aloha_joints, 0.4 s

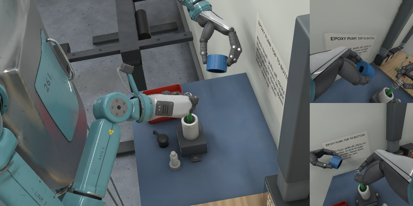R joints 14 19 -54 125 -19 -70 111, 409 9 201, 40 70 -59, 87 -50 0, 8, tips 15 29 124, 16 61 126, 6 44 64. L joints 59 45 -73 79 127 -37 -3, 510 116 211, -28 -77 -57, -94 35 0, 45, tips 15 -16 124, 21 -76 125, 4 -76 125. Torso joints 526. Camera 337 -719 955, -1 70 -72, 98 -12 -13
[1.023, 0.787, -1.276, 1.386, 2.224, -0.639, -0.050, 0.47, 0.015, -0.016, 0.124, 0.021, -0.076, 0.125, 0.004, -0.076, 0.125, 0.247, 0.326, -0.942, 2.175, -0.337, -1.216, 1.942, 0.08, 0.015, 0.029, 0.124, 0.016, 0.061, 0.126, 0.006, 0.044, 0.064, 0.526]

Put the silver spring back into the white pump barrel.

[1.024, 0.787, -1.276, 1.386, 2.224, -0.638, -0.050, 0.31, 0.016, -0.038, 0.120, 0.020, -0.062, 0.123, 0.004, -0.069, 0.124, 0.232, 0.316, -0.951, 2.154, -0.363, -1.202, 1.953, 0.00, 0.016, 0.041, 0.121, 0.017, 0.050, 0.122, 0.006, 0.044, 0.063, 0.526]
